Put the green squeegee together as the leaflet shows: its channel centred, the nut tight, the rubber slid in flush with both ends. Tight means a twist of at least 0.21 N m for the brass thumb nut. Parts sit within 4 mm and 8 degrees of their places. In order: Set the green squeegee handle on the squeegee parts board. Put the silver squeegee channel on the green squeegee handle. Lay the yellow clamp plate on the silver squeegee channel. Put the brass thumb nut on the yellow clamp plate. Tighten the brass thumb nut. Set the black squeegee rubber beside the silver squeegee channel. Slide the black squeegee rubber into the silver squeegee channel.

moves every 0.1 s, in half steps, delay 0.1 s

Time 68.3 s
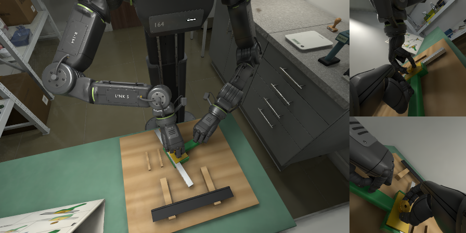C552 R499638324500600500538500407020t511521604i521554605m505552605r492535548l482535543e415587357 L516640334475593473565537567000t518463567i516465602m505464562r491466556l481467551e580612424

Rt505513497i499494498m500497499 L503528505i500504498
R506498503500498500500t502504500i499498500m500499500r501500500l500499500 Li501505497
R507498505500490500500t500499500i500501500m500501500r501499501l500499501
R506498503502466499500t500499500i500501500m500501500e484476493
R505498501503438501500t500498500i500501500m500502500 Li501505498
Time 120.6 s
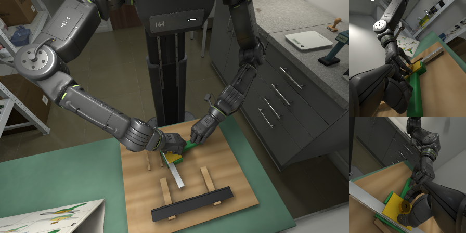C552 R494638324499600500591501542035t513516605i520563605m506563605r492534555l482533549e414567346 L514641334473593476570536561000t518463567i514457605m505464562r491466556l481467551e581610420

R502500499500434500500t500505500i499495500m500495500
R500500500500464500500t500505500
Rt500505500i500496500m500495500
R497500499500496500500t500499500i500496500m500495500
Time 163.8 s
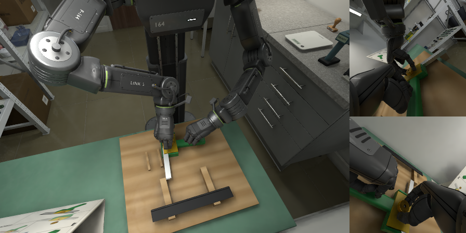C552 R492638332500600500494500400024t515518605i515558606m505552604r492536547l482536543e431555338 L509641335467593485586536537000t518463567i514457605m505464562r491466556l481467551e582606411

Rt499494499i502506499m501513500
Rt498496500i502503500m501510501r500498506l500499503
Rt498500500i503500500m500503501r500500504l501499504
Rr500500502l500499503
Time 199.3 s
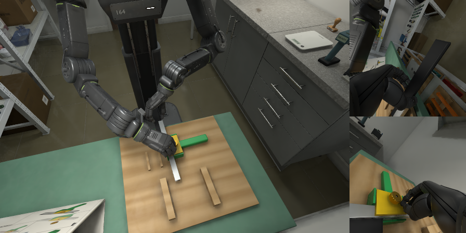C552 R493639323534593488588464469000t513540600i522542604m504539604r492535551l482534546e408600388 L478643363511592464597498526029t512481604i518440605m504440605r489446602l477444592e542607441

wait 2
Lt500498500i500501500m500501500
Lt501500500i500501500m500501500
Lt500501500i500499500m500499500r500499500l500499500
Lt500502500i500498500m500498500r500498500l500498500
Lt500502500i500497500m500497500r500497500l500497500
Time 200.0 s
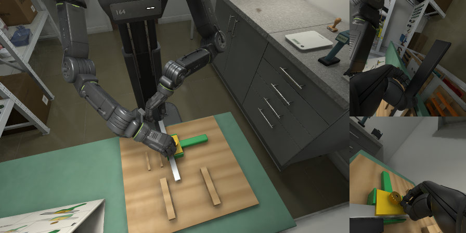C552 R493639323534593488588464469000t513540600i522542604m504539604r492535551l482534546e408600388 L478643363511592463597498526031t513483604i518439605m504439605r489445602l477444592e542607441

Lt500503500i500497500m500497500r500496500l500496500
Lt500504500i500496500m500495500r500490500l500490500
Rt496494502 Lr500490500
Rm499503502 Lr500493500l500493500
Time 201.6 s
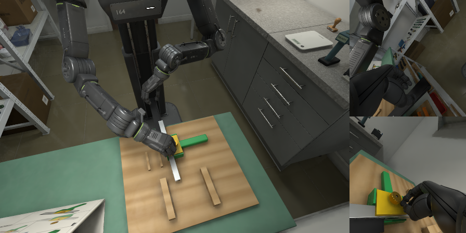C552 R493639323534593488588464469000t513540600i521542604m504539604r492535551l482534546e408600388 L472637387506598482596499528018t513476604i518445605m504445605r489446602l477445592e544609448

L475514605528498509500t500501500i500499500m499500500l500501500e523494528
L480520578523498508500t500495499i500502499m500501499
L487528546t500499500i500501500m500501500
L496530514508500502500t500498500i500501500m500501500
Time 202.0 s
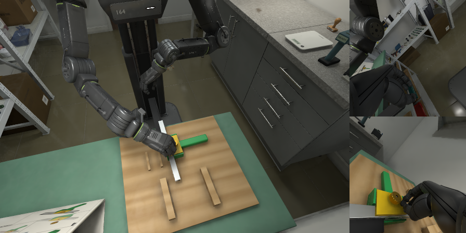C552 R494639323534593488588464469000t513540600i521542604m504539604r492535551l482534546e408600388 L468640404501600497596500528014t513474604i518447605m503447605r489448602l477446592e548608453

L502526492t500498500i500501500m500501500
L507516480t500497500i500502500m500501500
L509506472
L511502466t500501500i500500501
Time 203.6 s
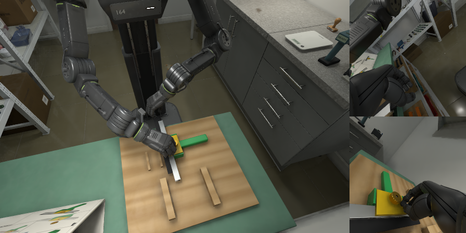C552 R494639323534593488588464469000t513540600i521541604m504539604r492535551l482534546e408600388 L477644372500600500596500528012t513473604i518448605m503449605r489448602l477446592e545603435

L508500470
L505500481
L503500489
L503500494
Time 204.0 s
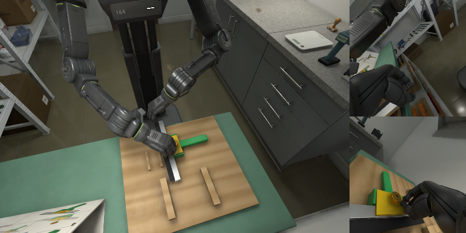C552 R494639323534593488588464469000t513540600i521541604m504539604r492535551l482534546e408600388 L479644366500600500596500528012t513473604i518448605m503449605r489448602l477446592e544602432

hold
hold
hold
R499502503 L499496505
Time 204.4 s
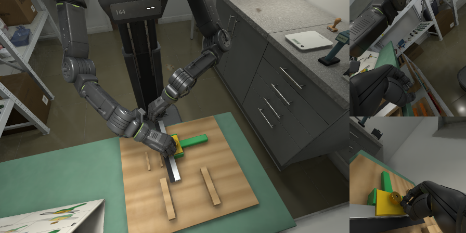C552 R494639323534593488588464469000t513540600i521541604m504539604r492535551l482534546e408600388 L479644366500600500596500528012t513473604i518448605m503449605r489448602l477446592e543602431

R499496503 L497492511
R499488503 L494478522
R499476503t496494501 L494466529t500504500i500496500m500496500r500496500l500496500
R499468503 L500452532497496502500t500510500i500491500m500490500r500490500l500491500
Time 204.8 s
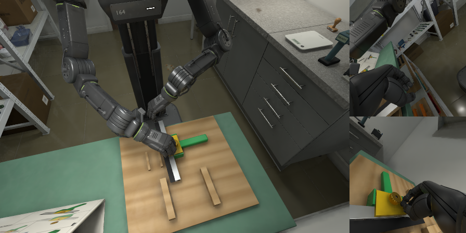C552 R494638323533594488588465469000t513540600i521541604m504540605r492535551l482534546e407600388 L479642368500600500596500528012t513473604i518448605m503448605r489448602l477446592e544602432

R499462503t496487503i499500500m500504502r500499505l500499504 L512448532493488504500t500510500i500490500m500489500r500490500l500490500
R496462505t496487503 L529452530489480509500m500493500r500493500
R491464508t496485503i500506501m500512502r500500502l500500501 L543460526485472511500
R473468513t499487501i501514500m501515500r500500501l500500501 L554466526482466513500
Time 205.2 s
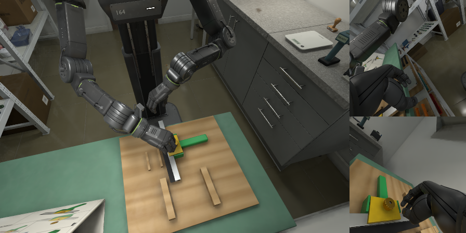C552 R493632323533594488588465469001t510529602i520542604m504543607r492534555l482533549e406600387 L481634373497600495593504536032t513483604i518438605m503438605r489438602l477436592e549601437

R456470520t501487501i501518500m501517499 L559468526480462514500
R442472527t502492501i500514500m501511499 L559470526480462514500
R432474530i499507501 L559470526479462512500
R427476530t501500501 L558472524481464511500
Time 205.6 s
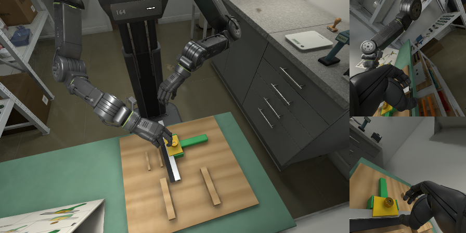C552 R486627327533594488588465469032t510516603i521559604m505561606r492534555l482533550e398600389 L491628376492598482583517554033t513483604i518438605m503438605r489437602l477436592e558600451

R427478530t501501501 L554472522481466511500
R429478529 L543478519484472509500
R434478529t501501500 L531484514488480507500
R447484524t501501500
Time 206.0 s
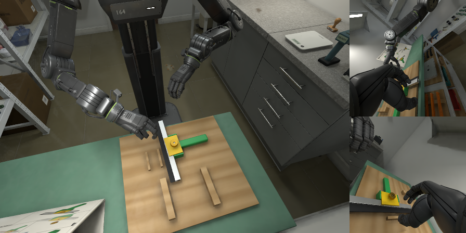C552 R474623332533593488588465468032t511516604i520560605m505561606r492534555l482533550e386600393 L500623379490595471570528566033t513484604i518438605m503438605r489437602l477436592e563598466

R461488516m500499500
Rt501501500
R490496503500500500500
L501500502
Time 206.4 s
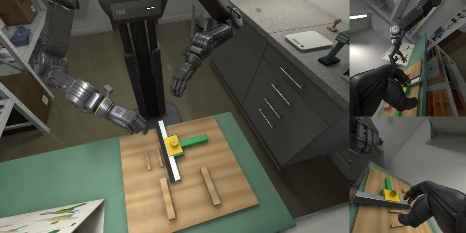C552 R468621334533593488588465469031t512517604i520560605m505561606r492534555l482533550e379599395 L501623380490594468567530568033t513484604i518438605m503438605r489437602l477436592e564597469

R499498503
hold
hold
hold
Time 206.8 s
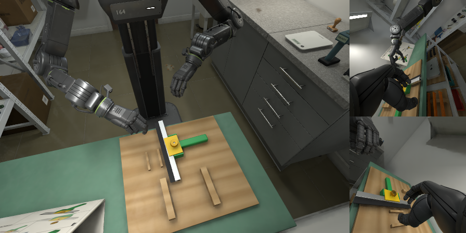C552 R467621334533593488588464469030t512518604i520560605m505560606r492534555l482533550e379599395 L501623380490594468567530568033t513484604i518438605m503438605r489437602l477436592e564597469

hold
hold
hold
hold
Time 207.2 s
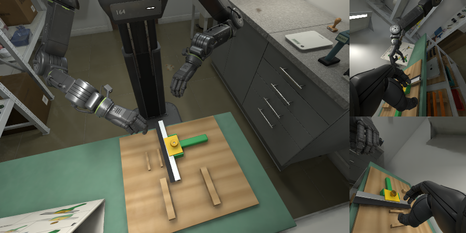C552 R467621334533593488588465469030t512518604i520560605m505560606r492534555l482533550e379599395 L501623380490594468567530568033t513484604i518438605m503438605r489437602l477436592e564597469

done
